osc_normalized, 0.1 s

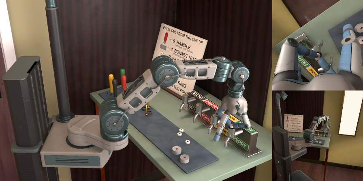R 680 9 120, 0 0 -100, -73 68 0, 11, tips 0 -15 127, 106 0 152, 0 15 127, -106 0 152. Base. Camera 382 -1356 1011, -6 88 -46, 100 6 -2

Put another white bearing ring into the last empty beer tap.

[0.001, 0.001, -0.010, 0.000, 0.000, 0.000, 1.00, 0.000, 0.000, 0.000, 0.000, 0.000, 0.000, 0.000, 0.000, 0.000, 0.000, 0.000, 0.000, 0.000, 0.000, 0.000]
